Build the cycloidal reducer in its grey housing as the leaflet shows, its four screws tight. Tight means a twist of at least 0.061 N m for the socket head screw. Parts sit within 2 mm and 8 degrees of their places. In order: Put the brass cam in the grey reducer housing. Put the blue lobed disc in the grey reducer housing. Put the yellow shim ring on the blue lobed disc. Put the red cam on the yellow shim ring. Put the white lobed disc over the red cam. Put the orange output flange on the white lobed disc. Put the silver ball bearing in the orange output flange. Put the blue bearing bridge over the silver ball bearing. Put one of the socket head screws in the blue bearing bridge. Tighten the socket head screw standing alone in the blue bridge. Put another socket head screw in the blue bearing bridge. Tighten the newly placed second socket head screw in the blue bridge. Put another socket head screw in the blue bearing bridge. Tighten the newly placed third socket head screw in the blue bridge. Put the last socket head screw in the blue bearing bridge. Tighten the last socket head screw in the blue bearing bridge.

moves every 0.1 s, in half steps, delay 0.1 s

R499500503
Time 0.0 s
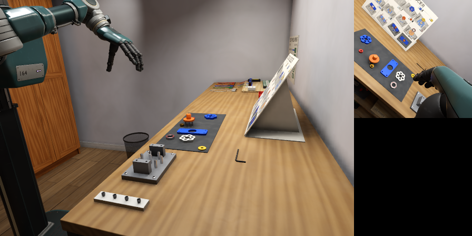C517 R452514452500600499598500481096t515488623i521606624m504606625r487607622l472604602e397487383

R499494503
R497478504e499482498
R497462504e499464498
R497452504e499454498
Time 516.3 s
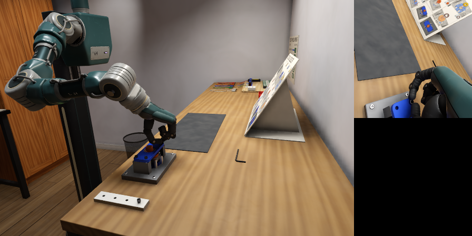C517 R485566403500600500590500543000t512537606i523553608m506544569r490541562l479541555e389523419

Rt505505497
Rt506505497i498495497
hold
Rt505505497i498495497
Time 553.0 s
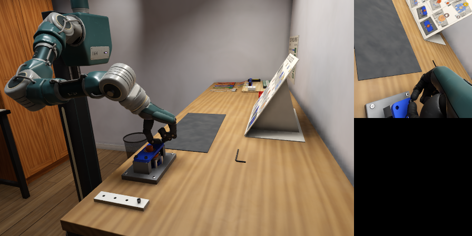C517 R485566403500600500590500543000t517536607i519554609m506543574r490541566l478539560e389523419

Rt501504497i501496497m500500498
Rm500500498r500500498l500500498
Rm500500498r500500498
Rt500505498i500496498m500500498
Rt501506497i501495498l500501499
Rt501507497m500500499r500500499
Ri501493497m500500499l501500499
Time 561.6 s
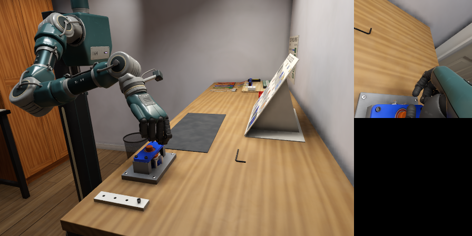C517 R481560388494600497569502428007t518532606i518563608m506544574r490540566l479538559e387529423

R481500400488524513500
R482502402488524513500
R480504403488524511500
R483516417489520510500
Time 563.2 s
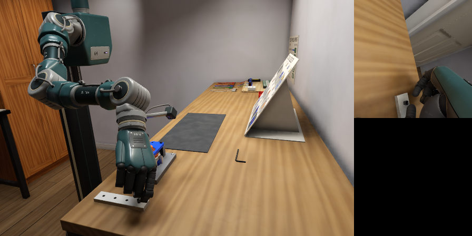C517 R475573352476596488544500410007t518532606i518563608m506544574r490540566l478539560e403524422

R499514503
R499510503
R497506504
R499502503
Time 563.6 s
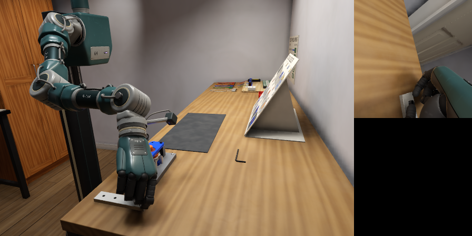C517 R475577352476597489544500410007t518532606i518563608m506544574r490540566l478539560e403525423

hold
R499498503
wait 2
R496498502t500505500i500495500
R496498502499498498500
Ri501495500
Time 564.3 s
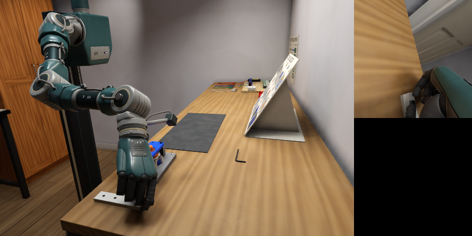C517 R475577352476597488544500410005t518533606i518562608m506544574r490540566l478539560e403525423

Ri501495500
Ri501495500
Rt500498500i500499500
Rt500500498i500498498m500500499l500500499
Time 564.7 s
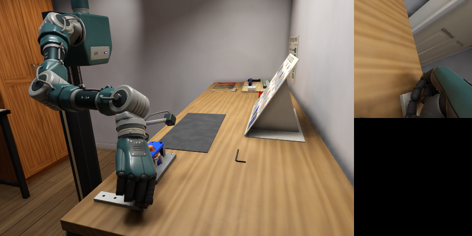C517 R475577352477597488545499411000t518536607i519556609m506544574r490540566l478539560e403525423

Rt500504497i500496497m500500497r500500497l501500497
Rt501507496i501494496
Rt501506497m500500497r500500497l501500497
Rt501505498i501495498m500500497r500500497l501500498
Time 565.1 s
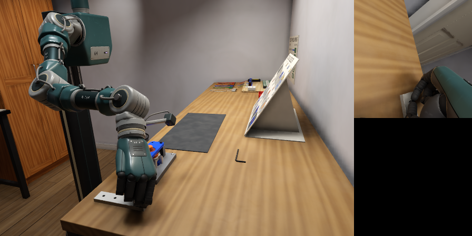C517 R475577352477597488545500411000t518536605i519555607m506544572r490540564l479539557e403525423

Rt500503499i500497499m500500497r500500497l500500498
Rm500500497r500500497l500500498
Rm500500497r500501498l500501498
Rm500500497
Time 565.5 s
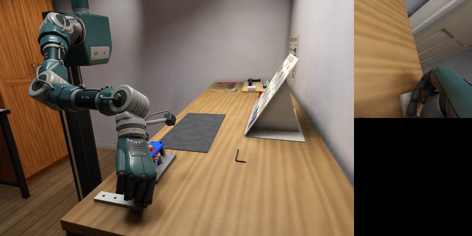C517 R475577352477597488545499411000t518536606i519555608m506544568r490540560l479539555e403525423

hold
Rr499501499l500501499
hold
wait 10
R496494502
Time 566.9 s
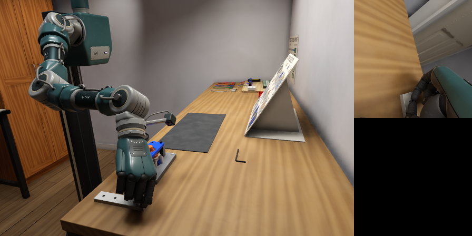C517 R475577352477597488545500411000t518536606i519555608m506544565r490541558l478541553e403525423

R496490502
R499484503
R499480503500498500500
R499462503503484496500
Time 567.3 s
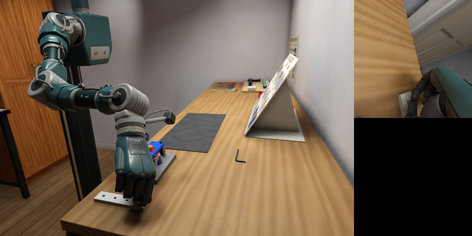C517 R474576352477597488545500411000t518536605i519554608m506544565r490541558l478541553e402525423

R496446506505468493500t500502500i500497499m500501500r500501500
R496432520505458493500t500502500r500501499e444478474
R498442528505466493500t500502502i500499501m500500510r500499508l501498507
R498468519503482496500t500503501
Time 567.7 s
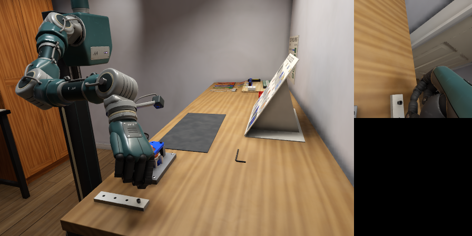C517 R474565354483598487562500422000t518539605i519551607m506544565r490542558l478541553e394522419

Rt500504501m500500507
Rt500501499i500498499l500500501
Rt500502498i500497498m500500498r500500498l500500498
R499498503i501496498m500500497r500500497
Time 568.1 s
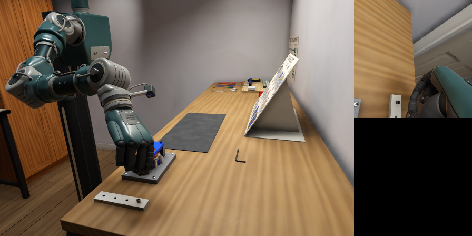C517 R475562356486598487568500427000t518541607i519553608m506544574r490540566l479539560e391521418

Rm500500497r500500497l500500497
Rm500500498r500500498
R499510498496500502500t500501499i500499499
R500528491494500505500t500496500i499505500m500500501r500500501l501500501
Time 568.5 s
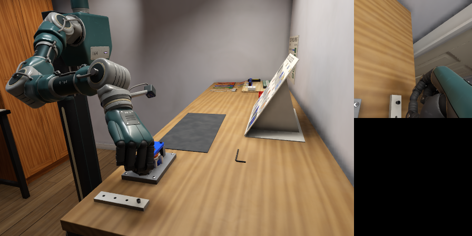C517 R475562356486598487568500427000t517540606i519551608m506544571r490540563l478539556e391521418

R502536486494500505500t500492502i498510500m500500502r500500502l501499502
R502532486496500504500t500492502i498509500m500500502r500500502l501499502
R501522493496500504500t500495500i499506500m500500502r500500502l500500502
R498512501m500500502r500500502
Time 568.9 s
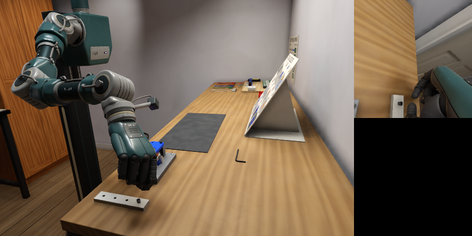C517 R475569352482597483568500427004t517533607i518560608m507544572r490540564l479538558e394522419

hold
hold
R498510501
R498522501
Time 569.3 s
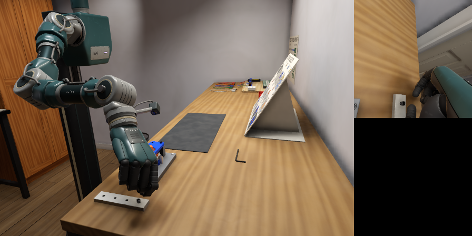C517 R475570352481597482568500427007t517532606i518562608m507544574r490540566l479539559e395523420

R497524504
R497520504
R497514504
R499510503
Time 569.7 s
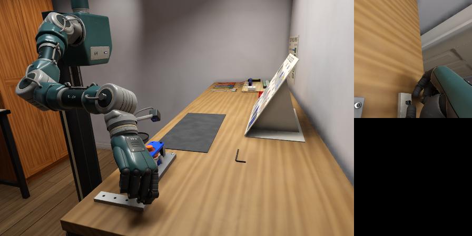C517 R475576352481597482568500427007t517532606i518562608m507544574r490540566l479539559e395524421

hold
R499502503
hold
hold
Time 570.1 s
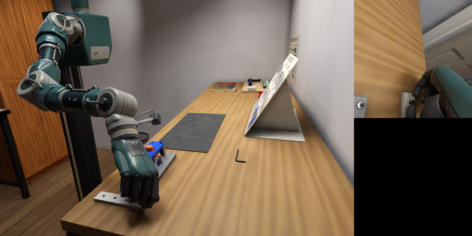C517 R475577352481597482568500427007t517532606i518562608m507544574r490540566l479539559e396525421

hold
Rt500505500i500495500
hold
Ri500495500
Ri500495500
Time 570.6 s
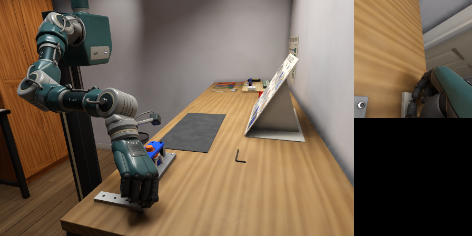C517 R475577352481597482568500427000t517536606i518558608m507544574r490540566l479539559e396525421

Rt500501500i500495500
Rt500498499i500499499
R499500503502498499500t501501498i501498498m500500499r500500499l500500499
Rt501505496i501496496m500500497r500500497l501500497
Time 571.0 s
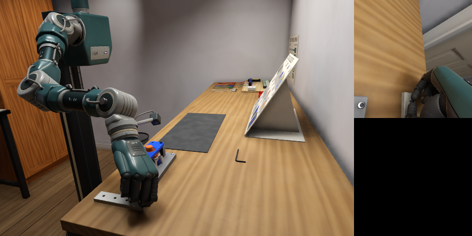C517 R475577352481597482568500427000t517535606i519555608m507544574r490540566l479539559e396525421

Rt501507496i501495497
Rt501506498i501494498m500500497r500500497l501501497
R497496504m500500497r500500497
Rt501506498m500500497r500500497l500500498
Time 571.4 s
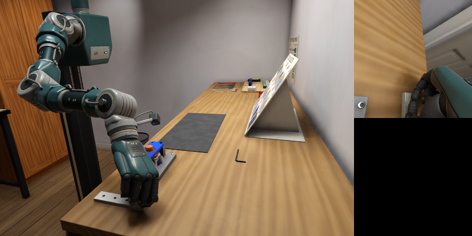C517 R475578352481597483569500427000t518537605i519554607m507544570r490540562l479540556e396524421

Ri501493497m500500497r500500497l500500498
Rm500500497l500500498
Rm500500497r500501497l500501498
hold
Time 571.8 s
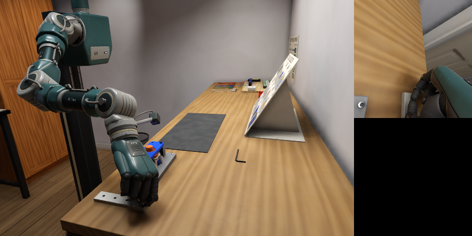C517 R475577352481597483569500427000t518537605i519554608m507544566r490540559l479540553e396524421

Ri501493496m500500497l500501499
R497496504m500501498r500501499l500501499
R497490504
R499486503
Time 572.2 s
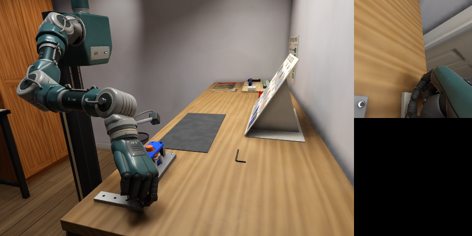C517 R475577352481597483569500427000t518537605i519554608m507544563r490541557l478541552e396524421

R498480501499498498500t500506498r499501499
R498462501501488497500
R498444505504476496500
R499432521507470492500
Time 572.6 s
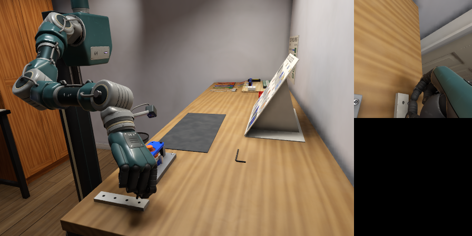C517 R475571352484597482573500432000t518538605i519553607m507545563r490542556l478541551e394523420

R499430538508470494500
R501444560508470494500r500501500
R503462577510468493500t501507497i501493496
R503482586511468495500
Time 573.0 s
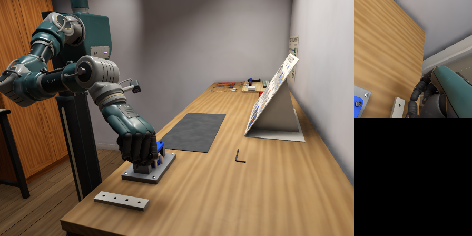C517 R475559362492599485587499450000t517538606i519553607m507545563r490543556l478541551e385519416

R504492588510470497500
R505496589510470497500
R505498589510468497500
R505500589510468497500
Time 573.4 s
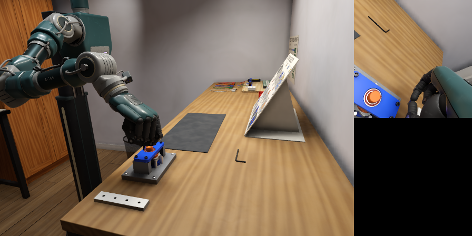C517 R476557380498600490596500472000t517538606i519553607m507545563r490543556l478541551e377519416

R504502588513470498500
R504504583513470498500
R505508576511472499500
R503514555506482499500t501506497i501494497
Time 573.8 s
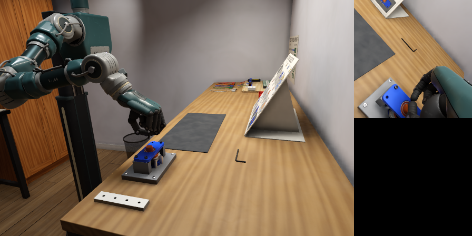C517 R477558399500600498600500494000t517537606i519553608m507545563r490543556l478541551e374520417

R503518532t501503498i501496498
R502514517i501497498
R499508507m500500501r500500501l501500501
R499504503
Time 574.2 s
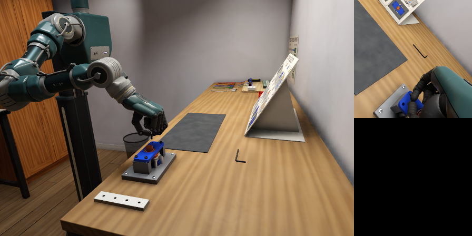C517 R478561405500600500600500499000t517537606i519554608m507545563r490543556l478541551e374522419

Rm500500502r500499501
hold
hold
R496500502504500500500
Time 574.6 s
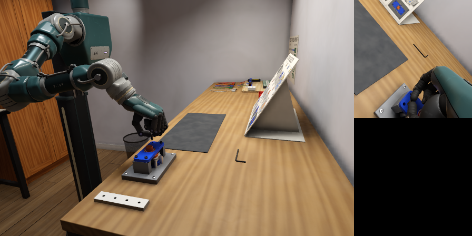C517 R478562405500600500600500499000t517537606i519554608m507545565r490542558l479541552e374523419

R497502504512500501500
R499504503516498501500
R501504502518498500500
R500504504513500500500
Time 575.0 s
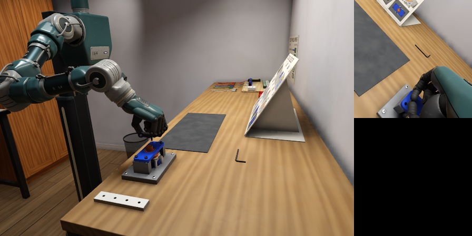C517 R478562405500600509600500500000t517537606i519554608m507545565r490542558l479541552e375523419

hold
R497502504502500499500
hold
R499504503
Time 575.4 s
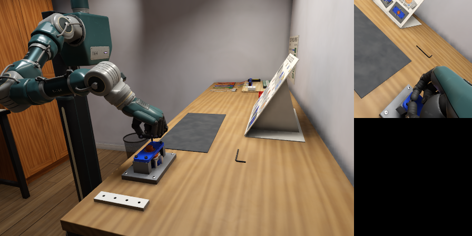C517 R478563406500599514600500500000t517537606i519554608m507545565r490542558l479541552e376524419

hold
R499504503
R499504503
hold
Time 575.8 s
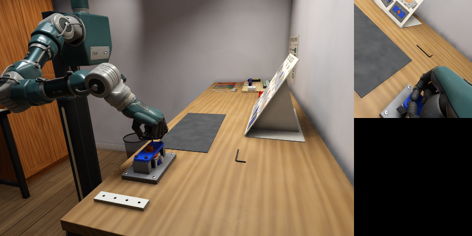C517 R478564406500599514600500500000t517537606i519554608m507545565r490542558l479541552e376524420

hold
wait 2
R497500504
hold
R499502503
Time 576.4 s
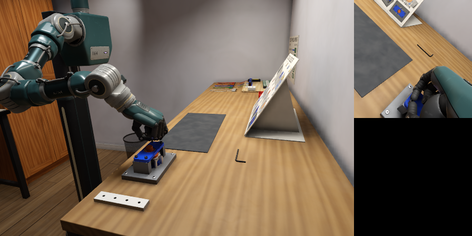C517 R478565406500599514600500500000t517537606i519554608m507545565r490542558l479541552e376524420

R499504503
R499504503
R499504503
R499504503
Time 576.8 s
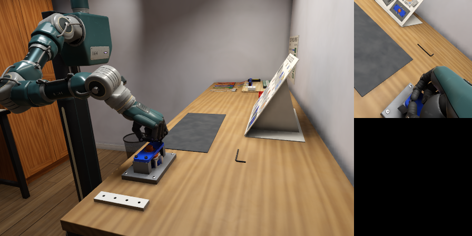C517 R478566406500599514600500500000t517537606i519554608m507545565r490542558l479541552e376525420

R499502503t502504498
Ri500497499
Rt502505498m500500499
R499498503t501506497i500495498r500501499
Rt501505498i500496498l500500499
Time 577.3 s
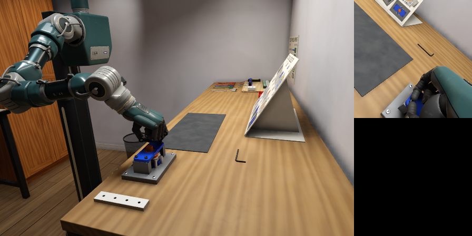C517 R478566406500599514600500500000t518536606i519554608m507545565r490542558l479541552e376525420

Ri501497498r500501500l500499500
Rm500500501r500499501
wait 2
R497500504485506483500t501504498l500500501
R496498504471506465500t500502499i500499499
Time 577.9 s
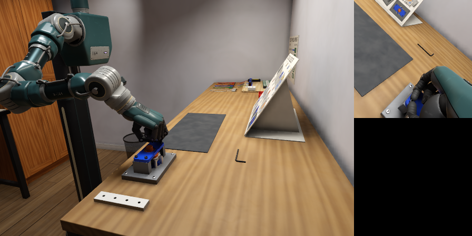C517 R478566406500599514600500500000t518536606i519554608m507545565r490542558l478540552e376525420

R496492506479488472500t500500501i500501500l500500499
R498492505493472490500t500498500i500501500l500500499
R500500500499466498500t500497500i500501500
R501506502499468498500t500497500i500503500
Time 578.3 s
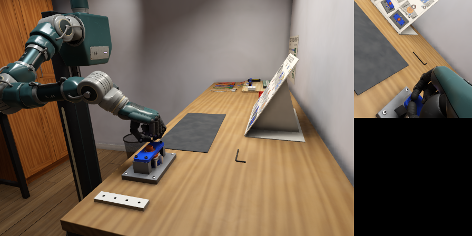C517 R478565406517599502598483509000t518536607i519555608m507545565r490542558l478540552e368525421

R500502504499480498500t500496500i499504500
R500498504t500499500
Rt500499500i500501500
Rt500501500i500502500m500499503r500500502l501500502
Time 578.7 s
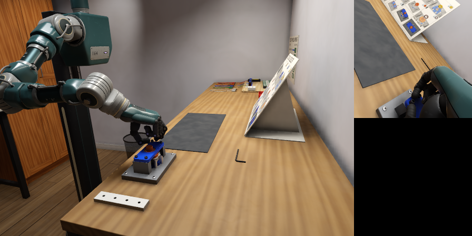C517 R478566406517599504596483524005t518532606i518559608m507545565r490542558l478540552e370525421

hold
hold
Rt499505500i500495500m499500507r500499506l500499506
Ri500495500
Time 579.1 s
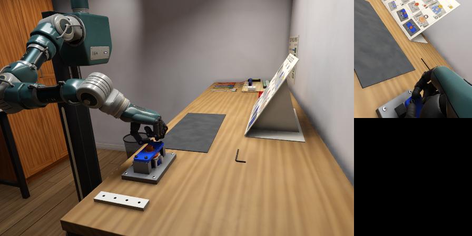C517 R478566406517599504596483523004t518533606i518561608m507544568r490542560l479540554e370525421

Ri500495500m500500504
R499500503t500498500i500495500
Ri500497500
Rt501500499i501498498
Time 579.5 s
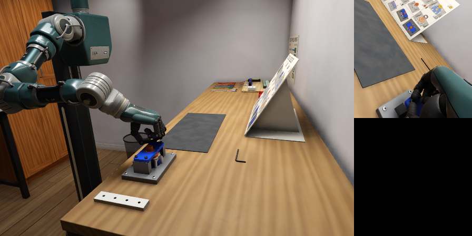C517 R478566406517598504596483523000t517535606i519555609m506543574r490541566l478539559e370525421

Rt501504498i501497497m500500497r500500497l501500497
hold
Rt500505498i500496498m500500497r500500497
Rt500504499m500500497r500500497l501501498
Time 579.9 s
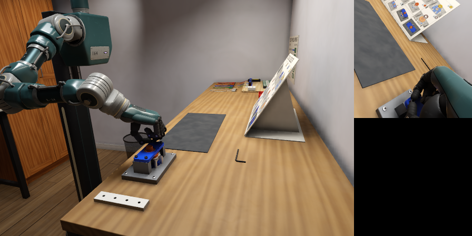C517 R479566406517599504596483523000t518536605i519554607m507543571r490541563l479539557e371525421

Rm500500497l501501498
Rm500500497r500500497l500500498
Rm500500497l500500498
hold
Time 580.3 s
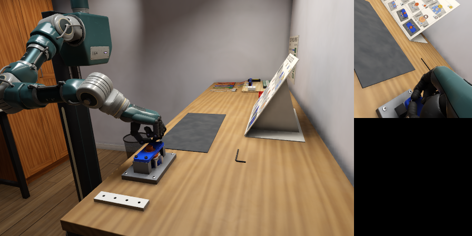C517 R478566406517598504596483523000t517536605i519554607m507544567r490541560l479540554e370525421

Rm500501498r500501498l500501498
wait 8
Rt500502499i500499499m500500501r500500501l500500501
Rt500498500i500504500m500500502r500500502l500500502
Rt499497500i501505500m500500503r500499503l500499502
